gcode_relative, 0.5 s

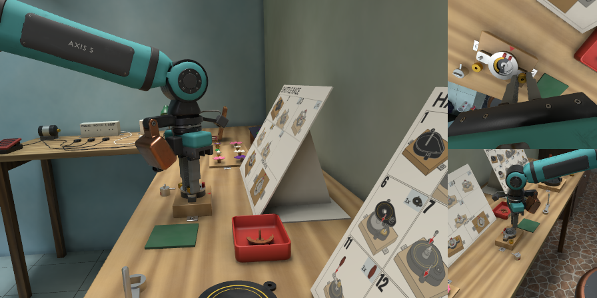R 545 364 66, 0 0 -100, 82 -57 0, 18. Camera 776 -276 284, -23 95 -20, 97 22 -5

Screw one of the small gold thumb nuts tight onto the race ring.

G91 G1 X0.4 Y-0.1 Z0.5 A-0.1 B0.1 C39.4 S32.6
